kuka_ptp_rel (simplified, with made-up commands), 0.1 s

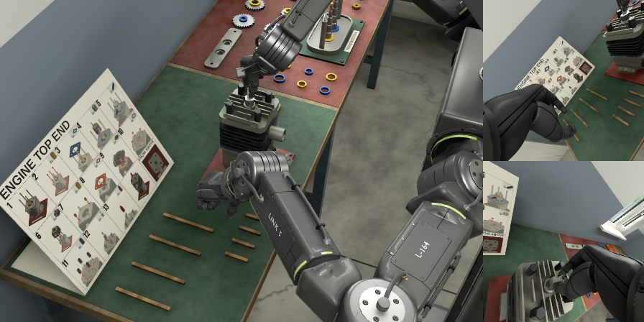R joints 124 8 -127 99 90 -77 129, 532 -50 1066, 3 3 -100, 70 -71 0, 4, tips 13 27 104, 13 51 105, 5 38 53, -8 36 47, -18 35 43. L joints 124 82 -120 128 75 -59 36, 453 288 1071, 0 0 -100, -96 26 0, 14, tips 13 -20 105, 13 -58 106, 5 -36 62, -8 -34 56, -18 -33 50. Torso joints 759. Base. Camera 150 930 1954, 26 -63 -73, -92 -38 1

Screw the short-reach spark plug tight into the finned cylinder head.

R: GRIP(10.6)
R: SET_middle({middle_x 0.0, middle_y -1.0, middle_z 3.0})
R: SET_ring({ring_x 0.0, ring_y -1.0, ring_z 3.0})
R: SET_little({little_x -0.5, little_y -1.3, little_z 3.3})
L: GRIP(14.1)
